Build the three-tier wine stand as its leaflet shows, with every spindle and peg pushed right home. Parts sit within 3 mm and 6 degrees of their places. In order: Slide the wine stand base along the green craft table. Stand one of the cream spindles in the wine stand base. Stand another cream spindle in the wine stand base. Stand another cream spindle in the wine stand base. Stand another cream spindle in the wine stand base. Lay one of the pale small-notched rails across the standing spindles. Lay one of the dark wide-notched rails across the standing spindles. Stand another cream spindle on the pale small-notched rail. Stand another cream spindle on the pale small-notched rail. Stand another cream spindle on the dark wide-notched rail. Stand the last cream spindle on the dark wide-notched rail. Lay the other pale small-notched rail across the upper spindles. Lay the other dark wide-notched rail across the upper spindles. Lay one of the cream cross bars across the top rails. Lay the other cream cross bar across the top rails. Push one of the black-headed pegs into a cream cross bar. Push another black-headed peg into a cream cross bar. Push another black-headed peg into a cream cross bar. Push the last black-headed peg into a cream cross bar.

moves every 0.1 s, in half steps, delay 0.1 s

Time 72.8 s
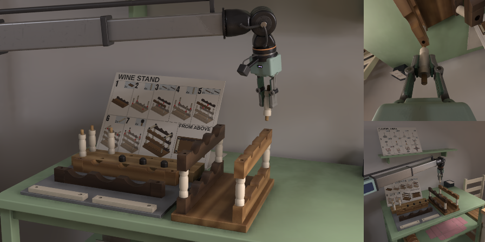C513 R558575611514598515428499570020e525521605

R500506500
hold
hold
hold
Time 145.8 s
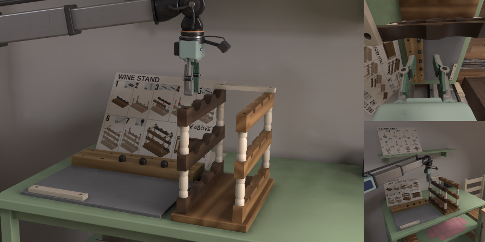C513 R501566607501600502465502406038e479512609

R376554468
R375554465
R374554467
R376554468500502502500
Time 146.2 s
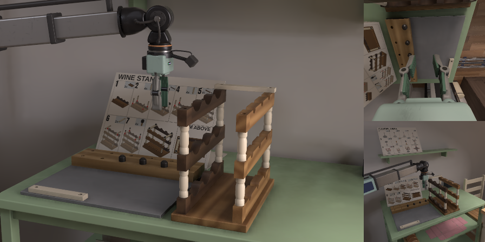C513 R480575601501600501465501406038e457520604

R376554468
R376554468
R376554468
R374554467
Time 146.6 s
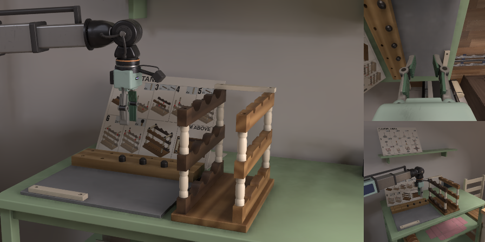C513 R456586595501600501464501407038e431530599

R376556468
R378558468
R380564469
R384572469498502501500
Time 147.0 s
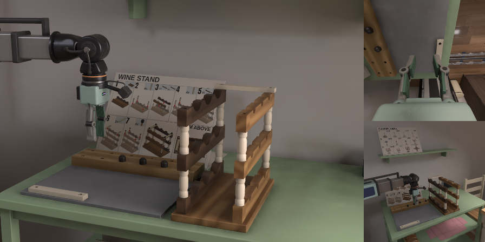C513 R435596590501600501464501407038e410539595

R392582471
R405590475
R424598481
R448594487
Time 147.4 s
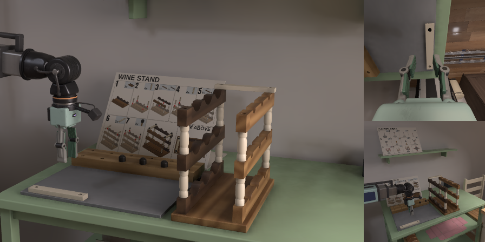C513 R418611586500600500464500407038e394551593

R469582492
R486556497
R496530499
hold
